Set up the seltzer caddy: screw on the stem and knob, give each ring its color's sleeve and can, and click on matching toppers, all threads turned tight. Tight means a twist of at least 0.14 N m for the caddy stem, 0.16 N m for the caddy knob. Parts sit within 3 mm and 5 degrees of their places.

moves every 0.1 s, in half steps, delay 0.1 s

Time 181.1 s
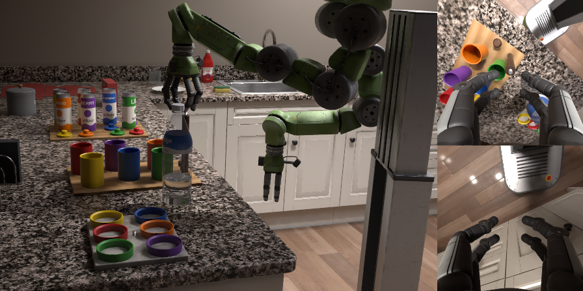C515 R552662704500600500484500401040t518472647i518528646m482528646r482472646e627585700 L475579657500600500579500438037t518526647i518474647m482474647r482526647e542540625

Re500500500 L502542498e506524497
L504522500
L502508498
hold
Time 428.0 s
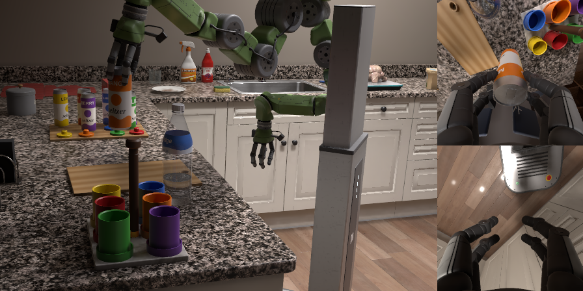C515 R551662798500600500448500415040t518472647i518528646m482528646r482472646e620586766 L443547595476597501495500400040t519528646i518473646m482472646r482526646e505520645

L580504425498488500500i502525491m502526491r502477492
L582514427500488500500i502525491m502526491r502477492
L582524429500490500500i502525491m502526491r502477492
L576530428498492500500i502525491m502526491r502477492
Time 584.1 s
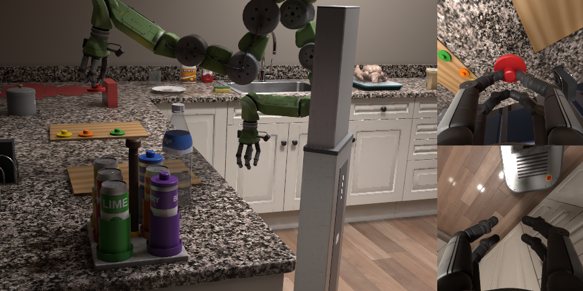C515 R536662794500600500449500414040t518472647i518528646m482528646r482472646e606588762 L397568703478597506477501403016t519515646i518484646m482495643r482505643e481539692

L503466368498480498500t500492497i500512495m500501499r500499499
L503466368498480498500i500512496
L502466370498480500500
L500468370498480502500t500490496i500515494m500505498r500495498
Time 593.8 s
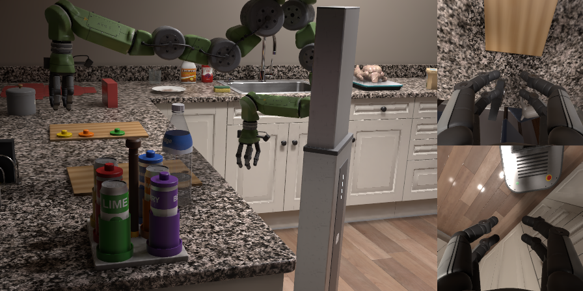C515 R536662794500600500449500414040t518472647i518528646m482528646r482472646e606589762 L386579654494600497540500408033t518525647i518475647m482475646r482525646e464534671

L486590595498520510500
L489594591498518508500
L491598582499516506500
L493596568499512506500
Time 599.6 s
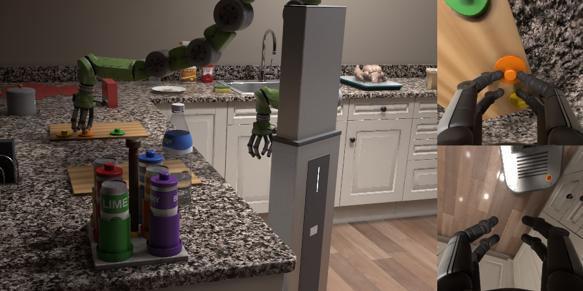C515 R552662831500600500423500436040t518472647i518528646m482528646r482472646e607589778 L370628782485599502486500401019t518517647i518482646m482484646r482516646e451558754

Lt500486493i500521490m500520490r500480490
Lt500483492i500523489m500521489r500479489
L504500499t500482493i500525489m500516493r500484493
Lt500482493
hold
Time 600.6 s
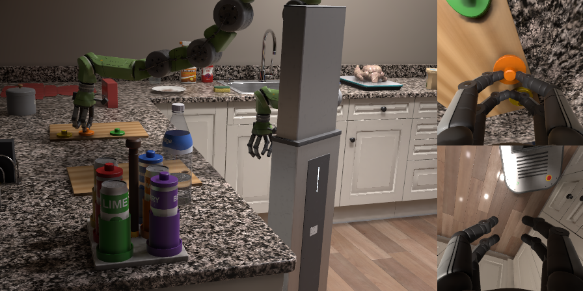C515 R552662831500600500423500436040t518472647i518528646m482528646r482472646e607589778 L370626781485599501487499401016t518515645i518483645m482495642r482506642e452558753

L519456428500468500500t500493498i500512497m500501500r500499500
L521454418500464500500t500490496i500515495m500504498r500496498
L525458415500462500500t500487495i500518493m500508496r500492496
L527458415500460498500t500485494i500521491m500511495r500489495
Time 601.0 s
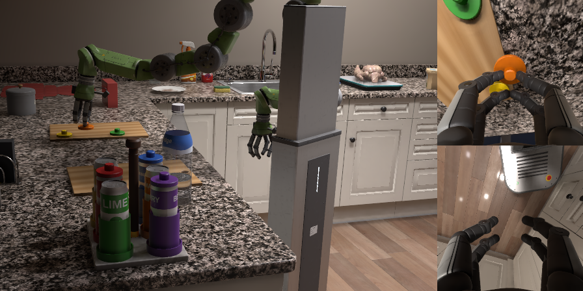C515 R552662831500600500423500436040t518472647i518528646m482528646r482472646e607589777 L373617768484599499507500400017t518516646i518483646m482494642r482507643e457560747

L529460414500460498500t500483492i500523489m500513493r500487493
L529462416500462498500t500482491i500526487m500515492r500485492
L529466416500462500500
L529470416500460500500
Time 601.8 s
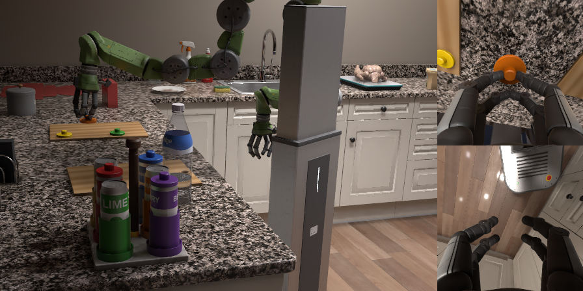C515 R552662831500600500423500436040t518472647i518528646m482528646r482472646e607589778 L384603732488599491560500420016t518515646i518483645m482495642r482506642e466560733

L521486418500460500500t500489495i500517493m500506497r500494497e506496473
L521488418498462498500t500494497i500511496m500499500r500500501e502498473
L520492420498462500500
L516492423498464500500m500501500r500499500
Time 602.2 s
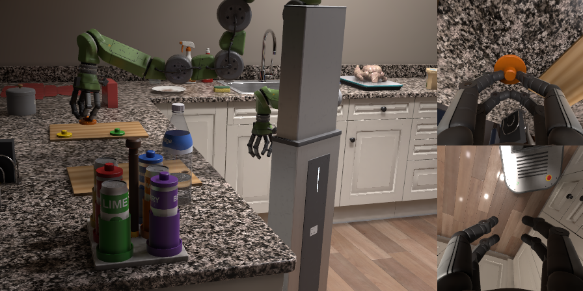C515 R552662831500600500423500436040t518472647i518528646m482528646r482472646e607589778 L388601715491599488580500439017t518516646i518483646m482494642r482506642e468559727

L514498437500470500500
L511502454500478500500
L508502476498488500500
hold
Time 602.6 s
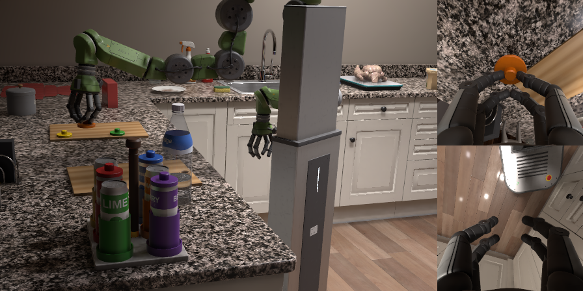C515 R552662831500600500423500436040t518472647i518528646m482528646r482472646e607589778 L391601701494599486591500458017t518516646i518483646m482493643r482507643e468558722

hold
L502498502500500500500
L502498500
B500500501
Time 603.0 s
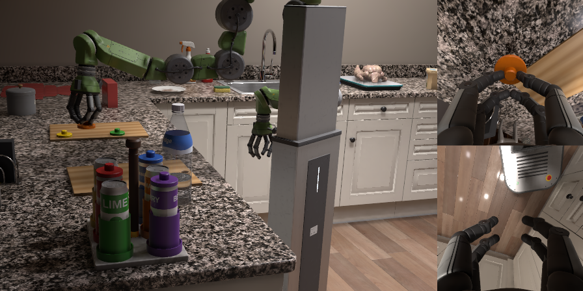C515 R552662831500600500423500436040t518472647i518528646m482528646r482472646e607589778 L391601700494599485592500460017t518516646i518483646m482493643r482507643e468558722

B497502509
B492506524
B485510542
B480513556
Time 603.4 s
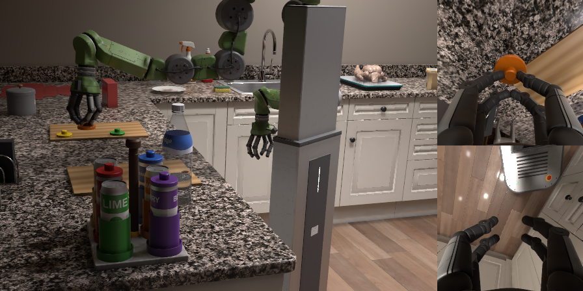C515 R550663830500600500425500434040t518472647i518528646m482528646r482472646e606589777 L393601695495599485593499463017t518516646i518483646m482493643r482507643e469558718

B477514565
B476515568
B477514565
B480513558
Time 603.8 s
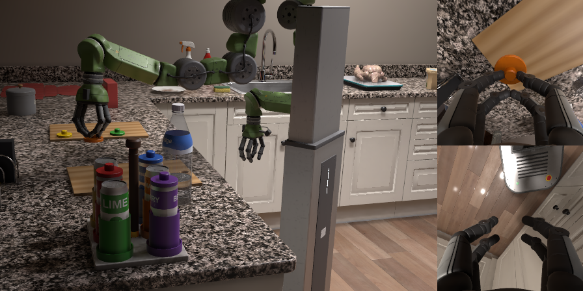C515 R540662815500600501438500422040t518472647i518528646m482528646r482472646e605589774 L409601653497599485598500480017t518516646i518483646m482493643r482507643e480558692

B484510545
B490506529
hold
hold
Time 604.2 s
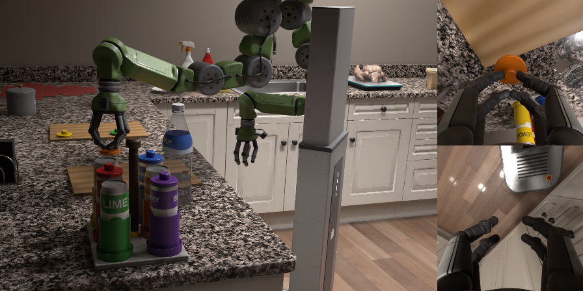C515 R534662803500600501449500414040t518472647i518528646m482528646r482472646e603589772 L427601625499599485600500494017t518516646i518483646m482493643r482507643e492558673

hold
hold
hold
hold
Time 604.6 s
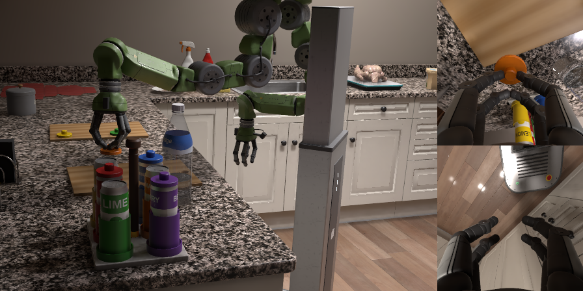C515 R533663804500600500449500414040t518472647i518528646m482528646r482472646e603589772 L426601626499599484600500494017t518516646i518483646m482493643r482507643e492558673

hold
hold
hold
L501492504
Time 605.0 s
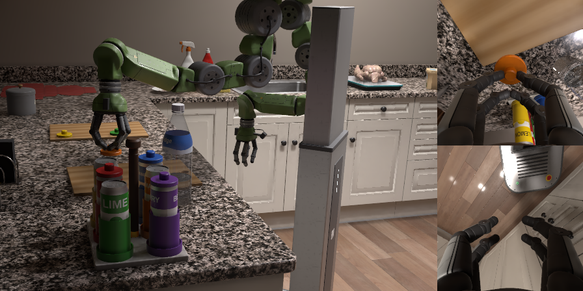C515 R533662803500600501449500414040t518472647i518528646m482528646r482472646e603589772 L427601625499599484600500494017t518516646i518483646m482493643r482507643e492558673

L500470502500496500500
L496442499500490500500
L489416494500486500500
L485402485500484500500
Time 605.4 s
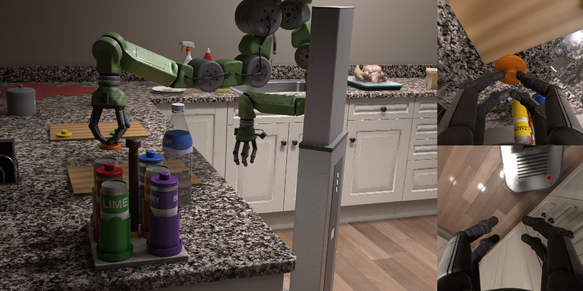C515 R533662804500600500449500414040t518472647i518528646m482528646r482472646e603589772 L426595625500599484600500497017t518516646i518483646m482493643r482507643e490554672

L491408464500478500500
L503424442500472500500
L523442423502466500500
L541454416502464502500
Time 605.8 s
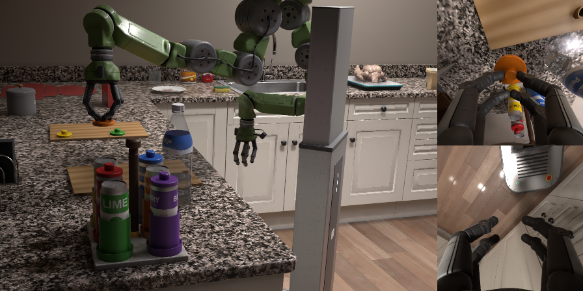C515 R533662804500600500449500414040t518472647i518528646m482528646r482472646e603589772 L424577618503599484599499513017t518516646i518483646m482493643r482507643e484539666

L553462415500464502500
L561466418498464500500
L564470423498462500500e513474456
L565470425500462500500e515482454
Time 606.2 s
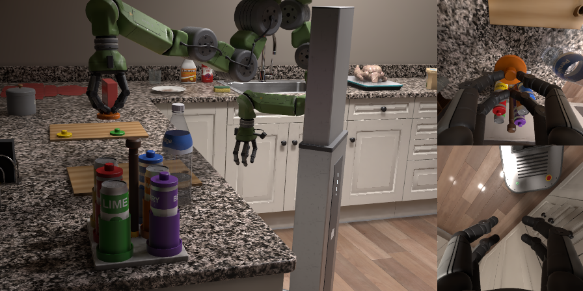C515 R533662803500600500449500414040t518472647i518528646m482528646r482472646e603589772 L435568598507599487591499542017t518516646i518483646m482493643r482507643e486529654

L567470425500462500500e515484452
L569472428498462500500
L573472429498462500500
L576472431498462500500e523476454
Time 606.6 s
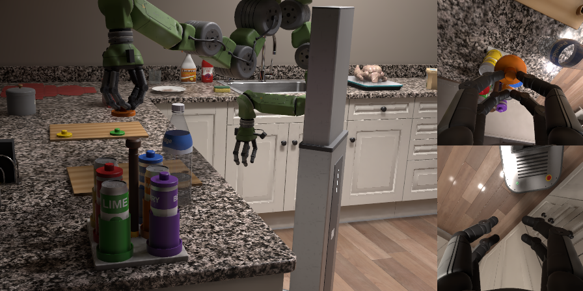C515 R533662803500600500449500414040t518472647i518528646m482528646r482472646e603589772 L447563584510599489578499563017t518516646i518483646m482493643r482507643e489525647

L580472434498464500500e526480452
L580474434498464500500e527478454
L580476434498464500500e528478450
L578484436498464500500t500491497i500512495m500503498r500497498e526484450
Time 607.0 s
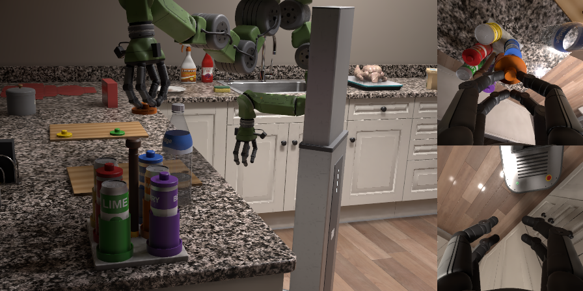C515 R533662803500600500449500414040t518472647i518528646m482528646r482472646e603589772 L463558569513599492558499581017t518516646i518483646m482493643r482507643e495520637

L562496443498470500500e519490453
L538512450498476500500t500489496i500515494m500506497r500495497
L509542463498482500500t500487495i500518492m500508496r500492496
L487568475498488500500t500485494i500521491m500511495r500490495
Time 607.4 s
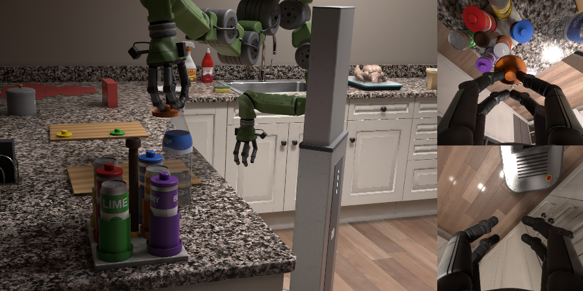C515 R533662803500600500449500414040t518472647i518528646m482528646r482472646e603589772 L477559555515599495536499593016t518516646i518484645m482494642r482506642e499517625

L476590489498492500500t500484493i500523489m500513493r500487493
L476598497498496500500t500482492i500526487m500515492r500485492
L484586501
L493562503t500480492i500527487m500516492r500484492
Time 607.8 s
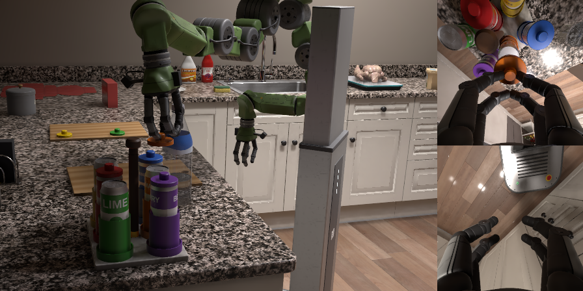C515 R533662803500600500449500414040t518472647i518528646m482528646r482472646e603589772 L473575552516599496531499595016t518516646i518484645m482495642r482506642e497524624

L499534504
Lt500486494i500520492m500508496r500491496
Lt500492497i500512496m500501500r500498500
hold
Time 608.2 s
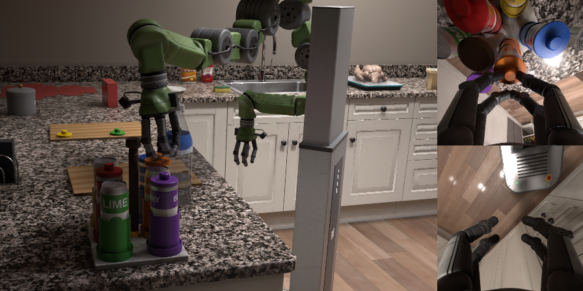C515 R533662803500600500449500414040t518472647i518528646m482528646r482472646e603589772 L472584552516599495531500595016t518515646i518483645m482495642r482506642e496529624

hold
hold
hold
L499498504
hold
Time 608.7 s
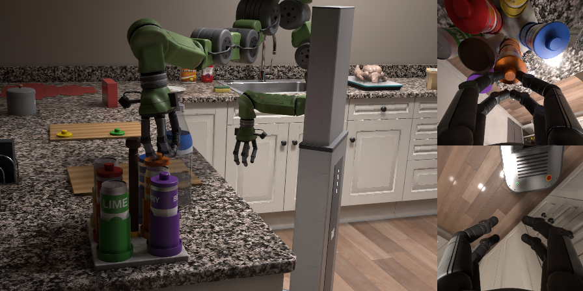C515 R533662803500600500449500414040t518472647i518528646m482528646r482472646e603589772 L472584552515599495531500595017t518516646i518483646m482494643r482507643e496530624

L501498504
hold
hold
L499506504496500489500
L495516503494500480500
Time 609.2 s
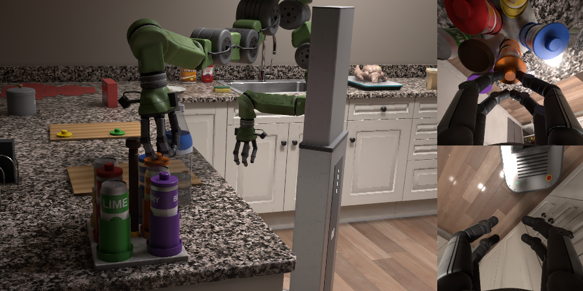C515 R533662803500600500449500414040t518472647i518528646m482528646r482472646e603589772 L472584553515599495531500595017t518516646i518483646m482494643r482507643e496530625

L495520503495500485500t500490496i500514495m500504498r500496498
L497518504t500491497i500513496m500503499r500497499
L502518502
L504520503500500500500t500490496i500514495m500504498r500496498
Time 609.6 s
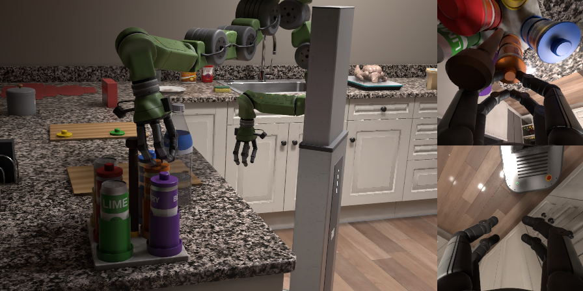C515 R533662803500600500449500414040t518472647i518528646m482528646r482472646e603589772 L471587552525597492531500595017t518516646i518483646m482494643r482507643e493530625

L503528505t500488495i500517493m500507497r500493496
L501534504t501486494i500520492m500510495r500490495
Lt501484493i500523490m500512494r500488494
L500532502t501482493i500526489m500514493r500486493
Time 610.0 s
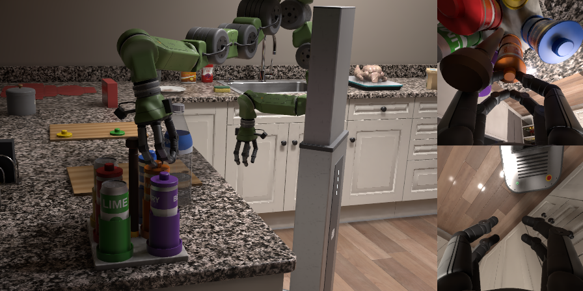C515 R534663804500600500449500414040t518472647i518528646m482528646r482472646e603589772 L471588553524597491531501595016t518515646i518483645m482494642r482506643e493530625

Lt501481491i500528487m500517491r500483491
hold
L500530502m500516491
L499516504
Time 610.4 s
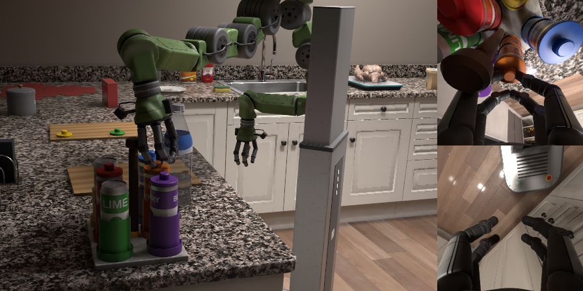C515 R534663804500600500449500414040t518472647i518528646m482528646r482472646e603589772 L471588552523597492531501595016t518515645i518483645m482495642r482506642e493530625

L499500504
L500484502
L500472502
L501470504
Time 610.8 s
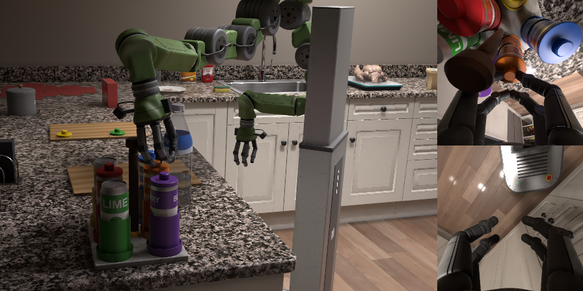C515 R533662803500600501449501414040t518472647i518528646m482528646r482472646e603589772 L471587552525597493531499595016t519515645i518483645m482495642r482506642e493529625

hold
hold
L505492505
hold
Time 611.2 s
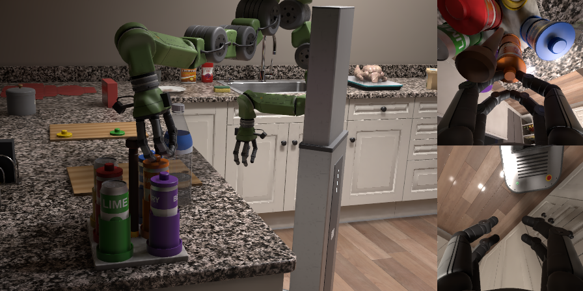C515 R533662804500600500449500414040t518472647i518528646m482528646r482472646e603589772 L471584553525596492531500595016t519515645i518483645m482495642r482506642e493528625

L502496502
hold
L501502504
L501508504
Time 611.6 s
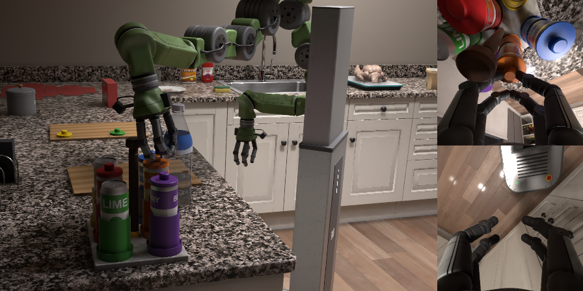C515 R533662803500600501449500414040t518472647i518528646m482528646r482472646e603589772 L471585552525596492531499595016t519515645i518483645m482495642r482506642e493528625

L503512505
L502510502
L502506502
hold
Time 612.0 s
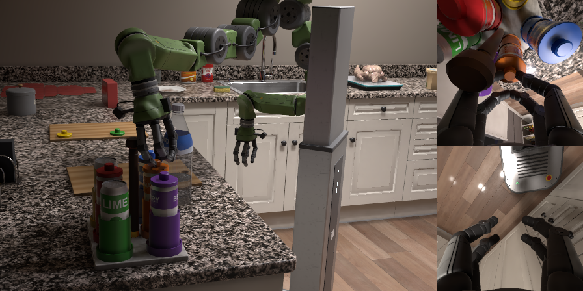C515 R533662803500600500449500414040t518472647i518528646m482528646r482472646e603589772 L471588552525596492531499595016t519515645i518483645m482495642r482506642e493529625

Lt499481491i501528487
L503496505i501528487
Li502528487
Li502528487
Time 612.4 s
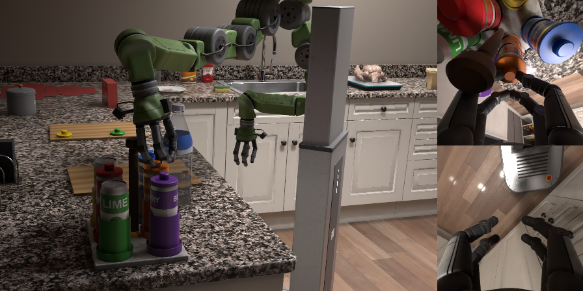C515 R533662803500600500449500414040t518472647i518528646m482528646r482472646e603589772 L471588552525596492531499595016t518515645i518483646m482495642r482506642e493529625

Li502528487
Li502528487
L503496505502500500500i502528487
Li502528487
Li502528487
L503496507i502527487
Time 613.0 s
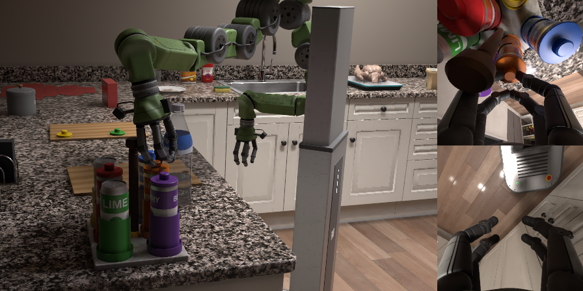C515 R533662803500600500449500414040t518472647i518528646m482528646r482472646e603589772 L471588552525597493531499595016t518515645i518484646m482495642r482506642e493528625

Li502527487
Li502527487
Lt500490496i501515495m500508496r500491496
L503492505t499500500i500501500m500501500r500499500
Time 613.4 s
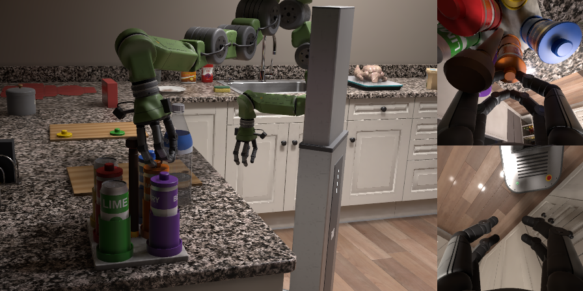C515 R533662803500600500449500414040t518472647i518528646m482528646r482472646e603589772 L471588552525597493531499595016t518515645i518484646m482495642r482506642e493529625

L504490503t500501500i500499500m500499500r500501500
L504490503t500501500i500499500m500499500r500501500
L501480504t500501499i500499499m500498499r500502499
L501462506t500502500i500498500m500498500r500502500
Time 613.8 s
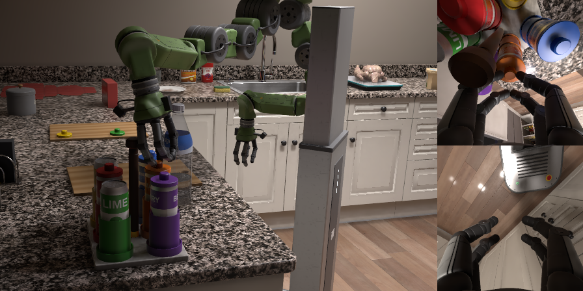C515 R533662803500600500449500414040t518472647i518528646m482528646r482472646e603589772 L471586552525597493531499595020t518517646i518482646m482493643r482508643e493528625

L499434506t500507500i500493500m500488502r500512502e498474500
Re502502502 L498404510500502502500i500495501m500486503r500514503e498456502
Re502500500 L492386521500508502500t500505501m500487503r500512503e496444509
L485384536502520500500i500498500m500492502r500507502
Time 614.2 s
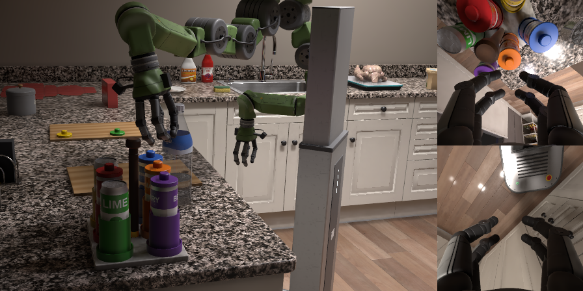C515 R533662803500600501449500414040t518472647i518528646m482528646r482472646e603589772 L470570553524597492533500595031t518524646i518476646m482482645r482519645e493523625

L473406556502532500500i500499500r500504501
L457432575502540502500
L444466589502544500500m500499500r500502500
L435486595504548501500
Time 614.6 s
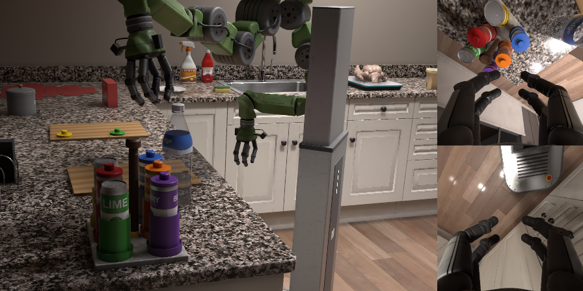C515 R533662803500600501449500414040t518472647i518528646m482528646r482472646e603589772 L463553565520597487554500584034t518525647i518475647m482476646r482524646e491516633

L429504594504548501500m500499500
Re500500500 L427512592504550501500e479534555
L426520588504550501500e476540550
Re502504500 L426526586502550500500e476538548
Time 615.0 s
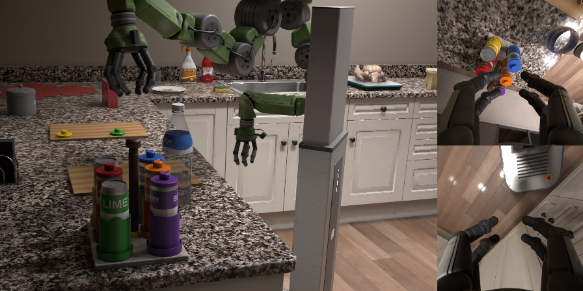C515 R533662804500600500449500414040t518472647i518528646m482528646r482472646e603589772 L448553584514597482580500560034t518525647i518475647m482475646r482525646e488521646

Re500498500 L425536581502550498500e479536547
L426542577502550500500e481532543
Re500500500 L424554575500550500500e481538543
Re500498500 L425558571498548500500e480546541
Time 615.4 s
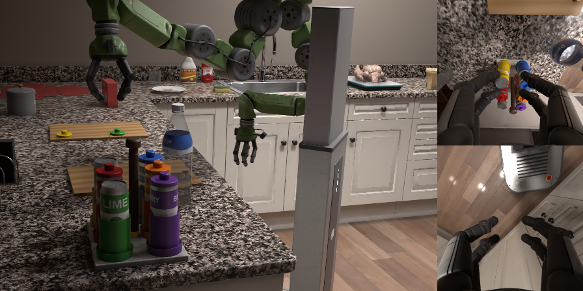C515 R533662804500600500449500414040t518472647i518528646m482528646r482472646e603589772 L431562600507597479596499527034t518525647i518475647m482475646r482525646e484529657

L427566569498548500500
L430572568498550502500
L433576571498550502500
L435578571496550501500
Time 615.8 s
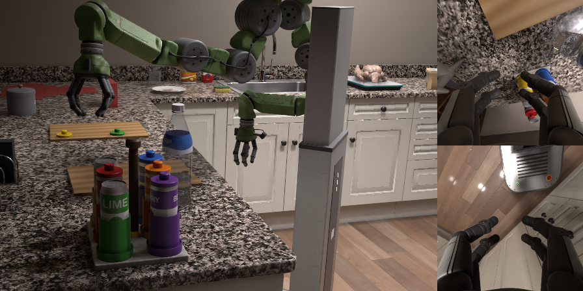C515 R533662804500600500449500414040t518472647i518528646m482528646r482472646e603589772 L415576615499597476600499492034t518525647i518475647m482475646r482525646e479540665

L441580572495548503500
L445584575497548504500
L449584576497548504500
L456582571497546504500
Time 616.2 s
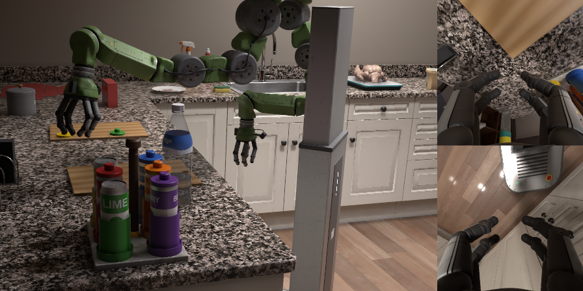C515 R533662804500600500449500414040t518472647i518528646m482528646r482472646e603589772 L402594630489596475591499458034t518525647i518475647m482475646r482525646e478552673

L466576559500538502500
L480560541500528502500
L490536520500516502500
L498516508
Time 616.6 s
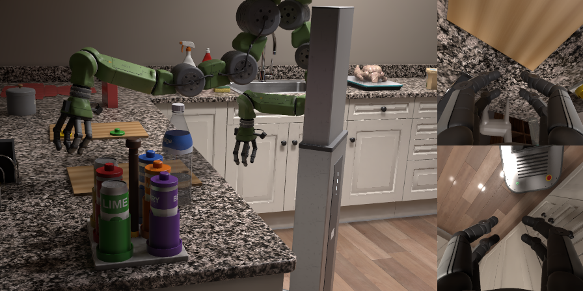C515 R533662804500600500449500414040t518472647i518528646m482528646r482472646e603589772 L395609641483596478577499437034t518525647i518475647m482475646r482525646e478561678

hold
hold
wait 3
L502496498
hold
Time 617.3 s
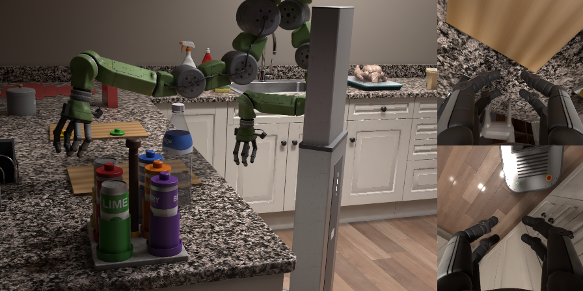C515 R533662804500600500449500414040t518472647i518528646m482528646r482472646e603589772 L394610641482596478577499436034t518525647i518475647m482475646r482525646e478562679

hold
hold
B502498496
B510492484
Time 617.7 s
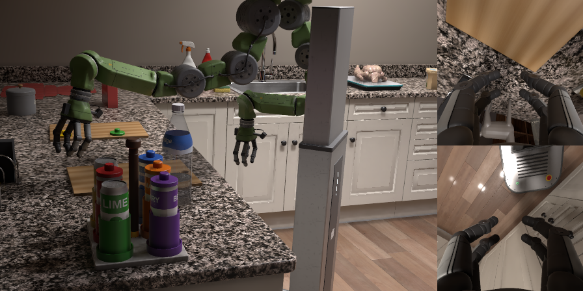C515 R533662804500600500449500414040t518472647i518528646m482528646r482472646e603589772 L394610641482596478577500436034t518525647i518475647m482475646r482525646e478562678

B520483466
B529474450
B535467438
B539463432
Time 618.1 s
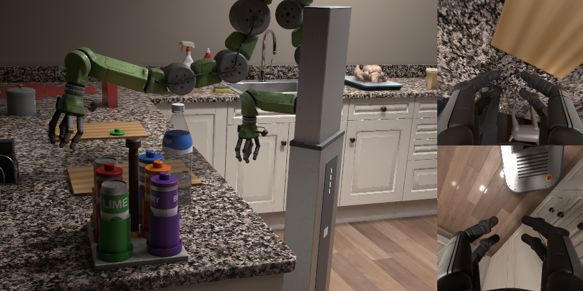C515 R537662817500600501440501420040t518472647i518528646m482528646r482472646e602589777 L381610670479596481569500428034t518525647i518475647m482475646r482525646e470562695

B539463432
B536467438
B529473448
B521481462
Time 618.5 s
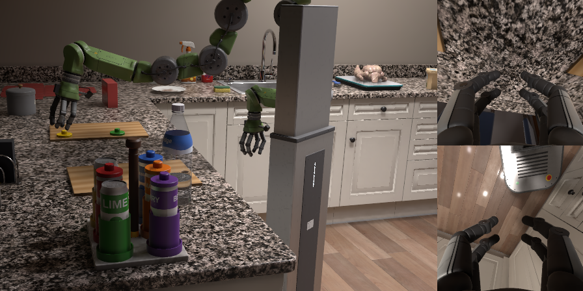C515 R545663844500600500426500433040t518472647i518528646m482528646r482472646e602589791 L364610730477596483554499416034t518525647i518475647m482475646r482525646e457562736

B510490479
hold
hold
hold
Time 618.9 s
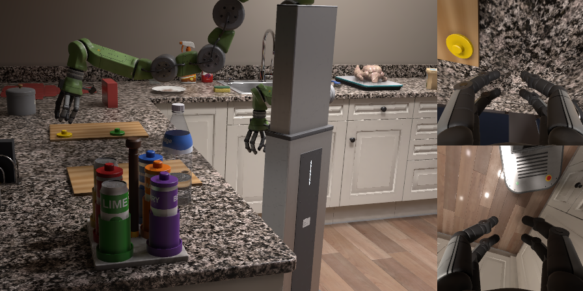C515 R549663850500600500422500437040t518472647i518528646m482528646r482472646e604589795 L363609745475596485550499413034t518525647i518475647m482475646r482525646e454562751

hold
hold
hold
hold
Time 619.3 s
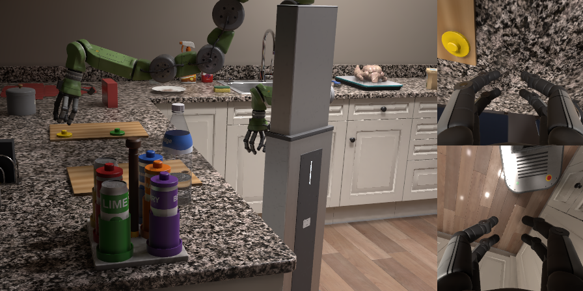C515 R549662849500600500422500437040t518472647i518528646m482528646r482472646e603589795 L362610744476596485550499413034t518525647i518475647m482475646r482525646e454562751

hold
hold
L498490511500506500500
L491482532500514500500
